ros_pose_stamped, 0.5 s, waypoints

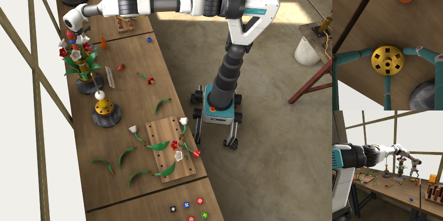R 84 -909 19, 0 0 -100, 84 55 0, 79, tips 0 -46 199, 40 23 199, -39 23 199. Base. Camera 1117 -301 1289, -49 -5 -87, -12 99 1
pose: {position: {x: 0.0835, y: -0.9090, z: 0.0188}, orientation: {x: 0.476, y: 0.879, z: -0.002, w: 0.000}}
gripper: {position: 0.0787}
thumb: {thumb_x: 0.0000, thumb_y: -0.0456, thumb_z: 0.1990}
index: {index_x: 0.0400, index_y: 0.0228, index_z: 0.1992}
middle: {middle_x: -0.0393, middle_y: 0.0231, middle_z: 0.1990}
base: {forward: 0.0000, left: 0.0000, turn_left: 0.000}

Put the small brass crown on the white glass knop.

pose: {position: {x: 0.0838, y: -0.9094, z: 0.0197}, orientation: {x: 0.478, y: 0.878, z: 0.001, w: 0.001}}
gripper: {position: 0.0534}
thumb: {thumb_x: 0.0000, thumb_y: -0.0238, thumb_z: 0.1959}
index: {index_x: 0.0145, index_y: 0.0082, index_z: 0.1945}
middle: {middle_x: -0.0139, middle_y: 0.0081, middle_z: 0.1940}
base: {forward: -0.0001, left: 0.0000, turn_left: 0.000}
